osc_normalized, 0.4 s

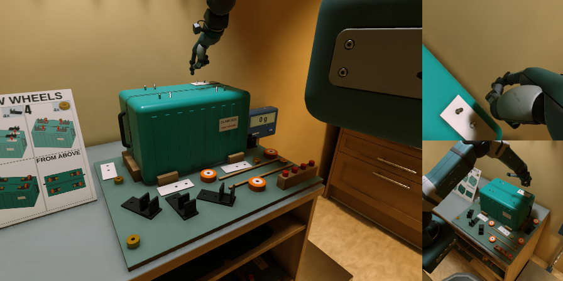R 715 -199 277, -6 -12 -99, 99 -14 -4, 0, tips 32 80 94, 29 111 121, 5 40 65. Base. Camera 57 334 399, 69 -60 -41, -65 -76 1

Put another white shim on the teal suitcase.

[-0.415, 0.247, 0.087, 0.028, 0.003, -0.016, 1.00, -0.001, 0.001, -0.006, 0.000, 0.000, 0.000, 0.000, 0.000, 0.000, 0.000, 0.000, 0.000]
